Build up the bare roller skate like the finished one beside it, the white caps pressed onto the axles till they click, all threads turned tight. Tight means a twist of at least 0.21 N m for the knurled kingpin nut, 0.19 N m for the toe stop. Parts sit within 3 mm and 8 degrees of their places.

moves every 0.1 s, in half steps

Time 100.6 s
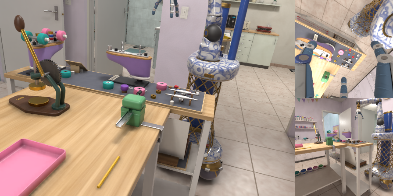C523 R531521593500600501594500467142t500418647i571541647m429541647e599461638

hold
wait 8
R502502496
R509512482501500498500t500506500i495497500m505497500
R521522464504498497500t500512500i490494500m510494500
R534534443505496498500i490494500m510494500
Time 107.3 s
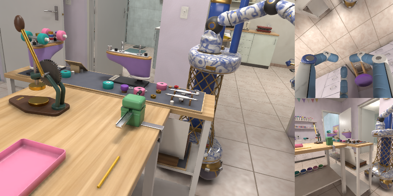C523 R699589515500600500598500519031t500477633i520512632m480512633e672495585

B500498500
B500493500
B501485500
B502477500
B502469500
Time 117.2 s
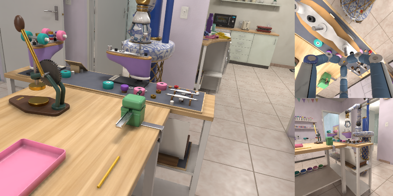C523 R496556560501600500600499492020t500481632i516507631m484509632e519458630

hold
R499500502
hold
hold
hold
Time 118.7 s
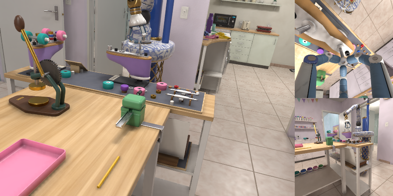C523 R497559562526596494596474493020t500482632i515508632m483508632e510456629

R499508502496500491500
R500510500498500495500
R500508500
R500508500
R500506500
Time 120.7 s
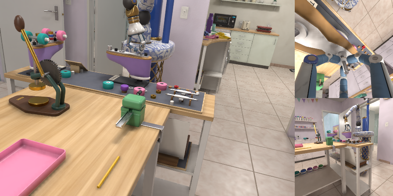C523 R498570562529595492595470493020t500482631i515507632m484508632e511459622

R500512500
R500510500
R500510500
R500510500
R498510499
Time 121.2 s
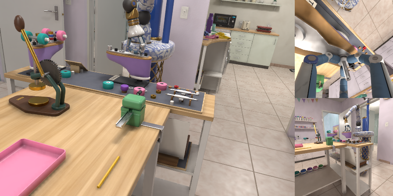C523 R497573562529595492595470493019t500482631i516508632m484509632e511460620

R500508500t500502500m507496494
R500498500
hold
R502500501
hold
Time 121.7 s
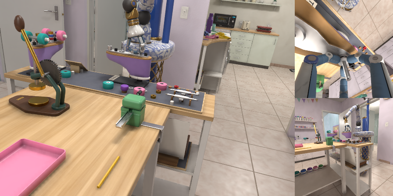C523 R497573562529595492595470493020t500482631i516508632m484509632e511460620

hold
hold
R502482501
R502462501
R502446501
R502438501
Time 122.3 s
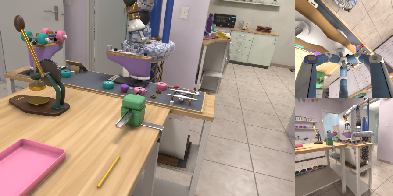C523 R498564562529595492595470493020t500481633i515507632m484508631e509457625

R502450501
R500468500
R501480498
R500488500
hold
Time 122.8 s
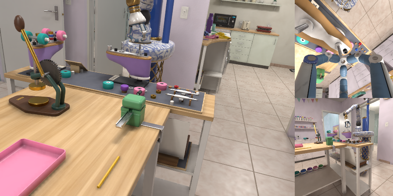C523 R498556562529595492595470493020t500481633i515507632m484508631e508455631

hold
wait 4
Rt500504498i495498497m506496496
hold
hold
R500502500
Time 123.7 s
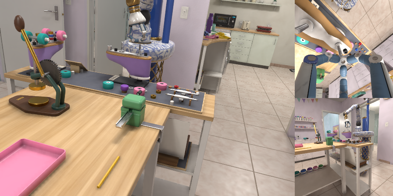C523 R498557562529595492595470493020t500481632i515508632m484508631e508455631

R501506498504500502500
R501510498505500503500
R501510498505500503500
R498510499505500503500e515510485
R500510500
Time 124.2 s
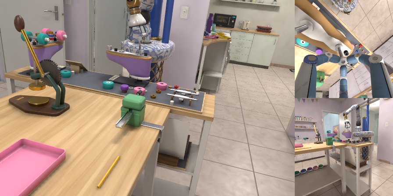C523 R497559562527596496596473492020t500481632i515508632m484508632e510456627

R500510500
R499508502
R500508500
R500506500
R500506500
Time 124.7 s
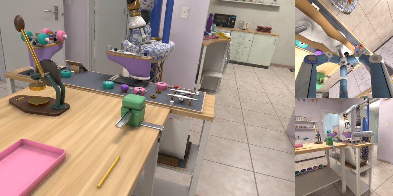C523 R498561562527596497596473492020t500481632i515508632m484508632e511457626

R500508500
R500500500
hold
hold
hold
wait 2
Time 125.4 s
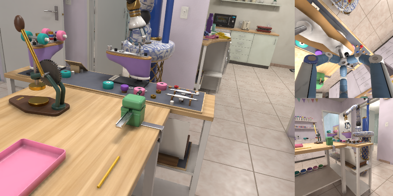C523 R498562562527596497596473492020t500482632i515508631m483508632e511457626

R498486499
R498474499
R499476502
R499482502
R500486500
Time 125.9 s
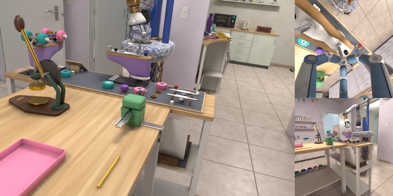C523 R497557562527596497596473492020t500482632i515508631m483508632e509456629

R500492500
R500496500
hold
hold
R500500500
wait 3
R500502500
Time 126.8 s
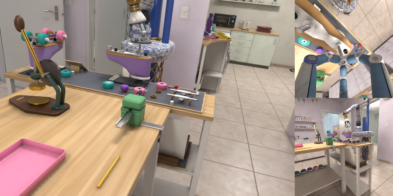C523 R497556562527596497596473492020t500482632i515508631m483508632e509456629

R499506502497500496500
R497510501495500493500
R497510501495500493500i496497497m508497496
R497510501497500494500
R497510501495500493500
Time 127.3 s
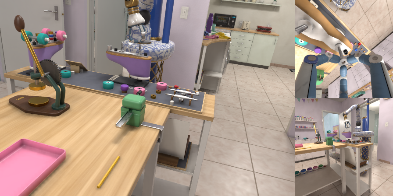C523 R497558562532595494594468493020t500482632i515508631m484508632e508456628

R499510502497500494500
R499510502
R500510500
R500508500
R500506500
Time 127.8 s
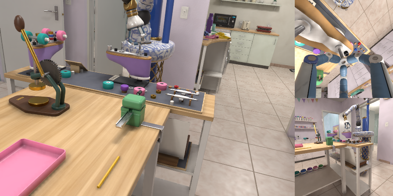C523 R497561562534594492593465493020t500482632i515508632m484508632e507456626

R500506500
R500506500
R500506500
R500508500
R500510500
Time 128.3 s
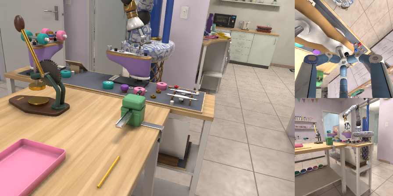C523 R497563562534594492593465493020t500482632i515508632m484508632e507457625

R498510499
R497510501
R500510500
R500510500
R500510500
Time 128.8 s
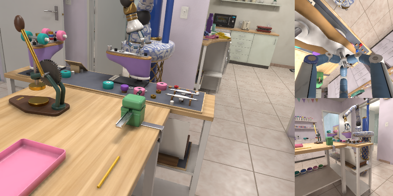C523 R497566562534594492593465493020t500482632i516508632m484508632e507458623

R500510500
R500510500m508496494
R499510502e508506493
R499510502
R500510500
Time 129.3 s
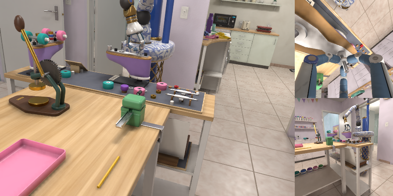C523 R497569562535594492593465493020t500482632i516508632m484508632e508459621

R500510500
R500510500
R500508500
R500508500
R500510500
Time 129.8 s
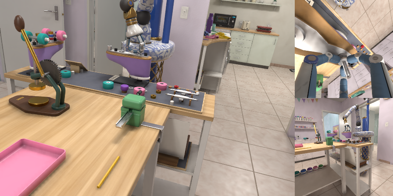C523 R497572562535594492593465493020t500482632i516508632m484508632e509460620

R500510500
R500508500
R500498500t500501501i494498496
hold
hold
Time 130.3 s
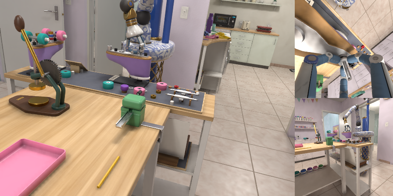C523 R497572562534594492594465493020t500482631i516508631m484509632e508461619

hold
R500500500
hold
R500490500
R500472500
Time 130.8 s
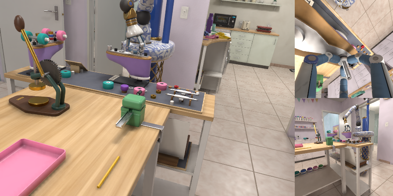C523 R497571562534594492593465493020t500481632i515508631m484509632e508460620

R500454500
R500438500
R500442500
R499458502501502498500t500503498i496497497
R500474500
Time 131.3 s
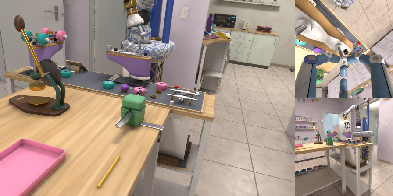C523 R497558562535593492593465493020t500481633i515508631m484509632e506455628

R502486501
R500492500
hold
hold
hold
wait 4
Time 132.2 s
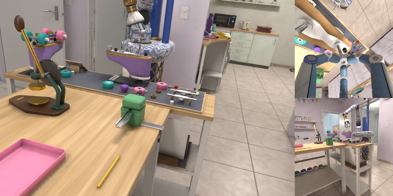C523 R497556562535593492593465492020t500481632i515508631m484509632e506455630

R502502501499500502500
R503506499
R501510498500500504500
R500512500500500504500t500504498i496497498m506495495
R502510501500500504500
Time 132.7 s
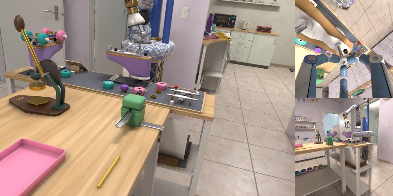C523 R497558562532594492594467493020t500481632i515508631m484508632e506455629

R502510501500500504500e512504495
R500512500
R500512500
R500508500
R500506500
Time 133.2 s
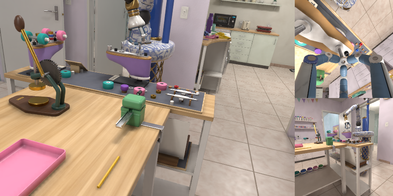C523 R498561562531595492595469493020t500481632i515508631m484508632e508456628

R500506500
R498506499
R500506500
R500510500
R500510500
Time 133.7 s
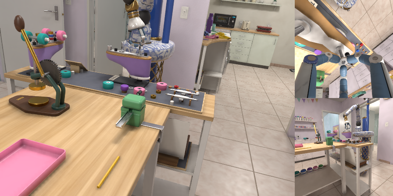C523 R497563562531595492595469493020t500481632i515508632m484508632e508457626

R500510500
R500510500
R500512500
R500512500
R500510500
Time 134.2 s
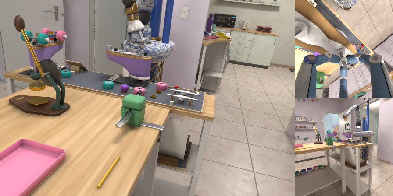C523 R497566562531595492595469493020t500481632i515508632m484508632e509458624

R500510500
R500512500
R500510500
R500510500
R500510500
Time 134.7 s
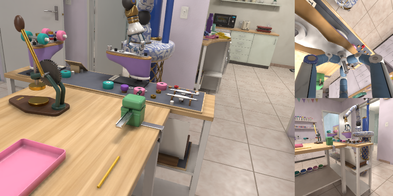C523 R497570562531595492595469493020t500481632i515508632m484508632e509459623

R500510500
R500510500
R500512500
R500512500
R500510500
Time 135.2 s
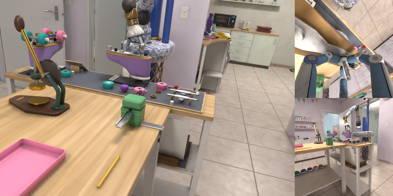C523 R497572562531595492595469493020t500482631i515508632m484508632e509460621

R500500500
Rt500502501
hold
hold
hold
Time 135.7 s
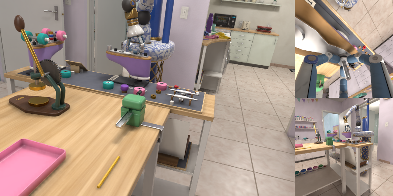C523 R497572562530595492595469493020t500481632i516508632m484508632e509460621

hold
R502498501
R502482501
R502462501
R502444501t500504498i496497497
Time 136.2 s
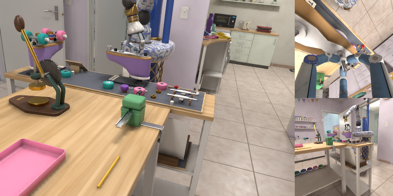C523 R497567562531595492595469493020t500480633i515507632m484507631e508458624

R502436501
R502448501
R500466500
R499480497
R500488500
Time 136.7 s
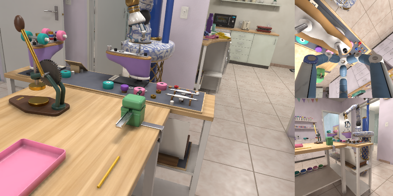C523 R498556562530595492595469493020t500481633i516507632m484507631e506454631

hold
hold
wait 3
Rt500505497m506497496
hold
hold
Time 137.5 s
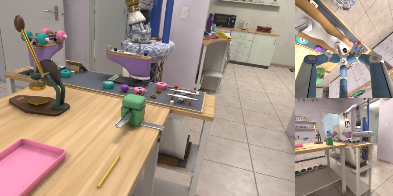C523 R498556562531595492595469493020t500481632i516507632m484508631e506454631

R500502500502500501500
R500506500504500502500
R501510498505500503500
R499510497
R498510499504500502500
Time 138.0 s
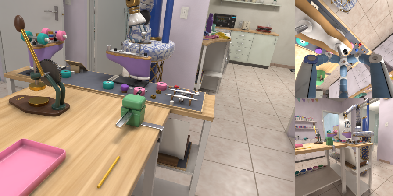C523 R497558562529596495595471492020t500481632i516507632m484508631e507455629

R500510500504500502500e514508487
R500512500
R500512500
R497508501
R500506500
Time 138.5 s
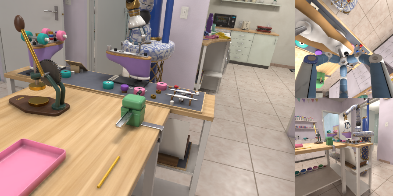C523 R497561562528596496595471491020t500481632i516507632m484508631e509457626

R500506500
R500506500
R500508500
R500498500
hold
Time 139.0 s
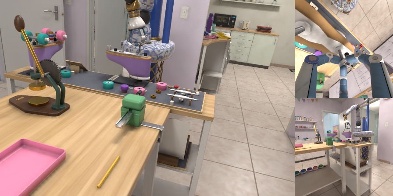C523 R498562562528596496595471491017t500484630i516507631m484507631e509457626

Rt500501500i495498496
hold
hold
Rm506498497
Rt499500500i494499497
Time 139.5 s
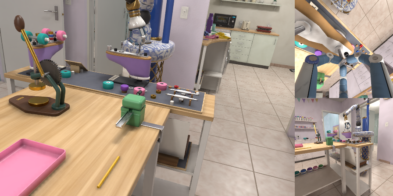C523 R498562562528596496595471491017t500484631i515507631m484507631e509457626

R496486500
R496474500
R497476501502500501500t500503499i495498499m505498499
R499482502t500504499
R498488499t500500502i503502504m498502504
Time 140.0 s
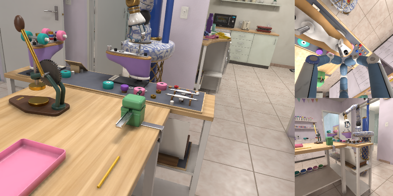C523 R497557562528596497596472491006t500486630i509505628m491505629e508456628

R498492499t500502502i500500504m500500504
Rt500503502m501500503
Rt500504501i497498502
Rt500505500i496498500m504498500
Rt500505500i496497500m504498500
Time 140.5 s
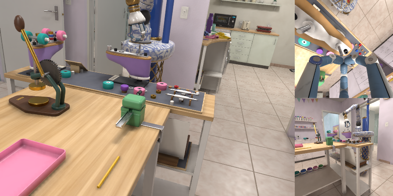C523 R497556562528596497596472491003t500490633i508505633m492505632e508456629

Rt500505500i496497500m504497500
Rt500501499i498499499m501499499
Rt500503498i496498497m504498497
Ri495497496m504497496
Rt500504498m505497497
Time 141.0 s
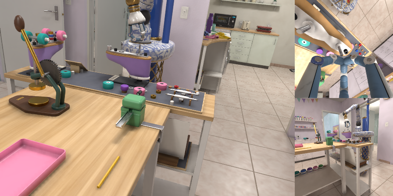C523 R497556562528596497596472491000t500492633i507504633m493504633e508456629

hold
hold
hold
hold
hold
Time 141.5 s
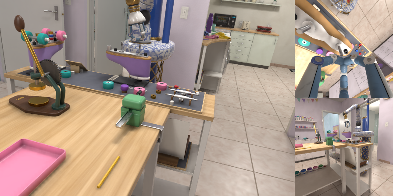C523 R497556562528596497596472491000t500492633i506504633m494504633e508456629

hold
hold
hold
R504500479504512502500t500503498m504498498
R509504457509524505500t500499499i500500498m499500499
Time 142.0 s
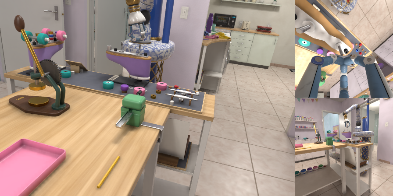C523 R497556560527596497595473487000t500492633i506504633m494504633e509456627

R514512447513534505500t500490500i508504499m492505499
R517518446513544505500t500485499i513508499m486508499
R518524448514552507500t500486500i513507500m487507500
R523530451516558508500e545546453
R524532454513560509500e546548459
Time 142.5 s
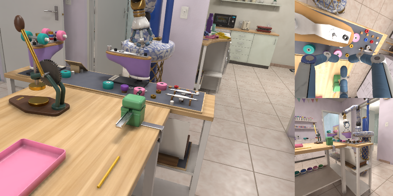C523 R501562546520598501581484444028t500477633i519511632m481511632e519467613

R522534457512562508500e541548465
R519534463512562508500e537548467
R520536465511560510500e535548471
R522538466508560511500e533548475
R520538470506562510500e531550475
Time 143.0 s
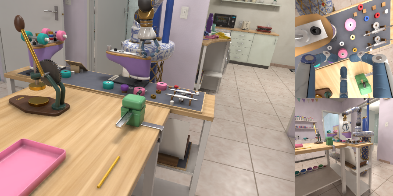C523 R507572535511599503537499407031t500476633i521511633m479511632e529481604

R516542474504562509500e532550478
R516548479504562509500
R512554486503562508500
R505560494501562507500
R496566507498558508500
